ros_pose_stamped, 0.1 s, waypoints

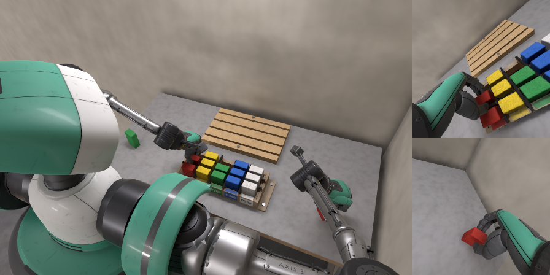R 395 -460 68, -1 0 -100, 59 -81 -1, 33, tips 15 23 124, 24 70 125, 6 70 125, -10 41 66, -21 39 60. L 399 -12 77, -6 1 -100, -100 -1 6, 20, tips 15 -28 124, 23 -63 125, 6 -64 125, -10 -42 56, -22 -42 51. Base. Camera -146 -391 882, 59 34 -73, 42 -90 -8
right_pose: {position: {x: 0.3950, y: -0.4604, z: 0.0683}, orientation: {x: -0.950, y: -0.311, z: 0.002, w: 0.003}}
right_gripper: {position: 0.0327}
right_thumb: {thumb_x: 0.0148, thumb_y: 0.0227, thumb_z: 0.1242}
right_index: {index_x: 0.0237, index_y: 0.0705, index_z: 0.1254}
right_middle: {middle_x: 0.0064, middle_y: 0.0702, middle_z: 0.1252}
right_ring: {ring_x: -0.0098, ring_y: 0.0405, ring_z: 0.0663}
right_little: {little_x: -0.0214, little_y: 0.0390, little_z: 0.0598}
left_pose: {position: {x: 0.3993, y: -0.0121, z: 0.0773}, orientation: {x: 0.710, y: -0.703, z: -0.025, w: 0.016}}
left_gripper: {position: 0.0205}
left_thumb: {thumb_x: 0.0152, thumb_y: -0.0281, thumb_z: 0.1241}
left_index: {index_x: 0.0234, index_y: -0.0634, index_z: 0.1251}
left_middle: {middle_x: 0.0061, middle_y: -0.0637, middle_z: 0.1252}
left_ring: {ring_x: -0.0104, ring_y: -0.0421, ring_z: 0.0560}
left_little: {little_x: -0.0219, little_y: -0.0416, little_z: 0.0515}
base: {forward: 0.0000, left: 0.0000, turn_left: 0.000}

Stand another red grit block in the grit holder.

right_pose: {position: {x: 0.3951, y: -0.4605, z: 0.0675}, orientation: {x: -0.950, y: -0.311, z: 0.002, w: -0.002}}
right_gripper: {position: 0.0227}
right_thumb: {thumb_x: 0.0148, thumb_y: 0.0276, thumb_z: 0.1242}
right_index: {index_x: 0.0237, index_y: 0.0656, index_z: 0.1254}
right_middle: {middle_x: 0.0064, middle_y: 0.0652, middle_z: 0.1252}
right_ring: {ring_x: -0.0099, ring_y: 0.0406, ring_z: 0.0664}
right_little: {little_x: -0.0214, little_y: 0.0392, little_z: 0.0595}
left_pose: {position: {x: 0.4010, y: -0.0121, z: 0.0790}, orientation: {x: 0.711, y: -0.703, z: -0.024, w: 0.013}}
left_gripper: {position: 0.0189}
left_thumb: {thumb_x: 0.0157, thumb_y: -0.0276, thumb_z: 0.1241}
left_index: {index_x: 0.0234, index_y: -0.0635, index_z: 0.1251}
left_ring: {ring_x: -0.0106, ring_y: -0.0423, ring_z: 0.0557}
left_little: {little_x: -0.0212, little_y: -0.0407, little_z: 0.0522}
base: {forward: -0.0006, left: 0.0002, turn_left: 0.001}
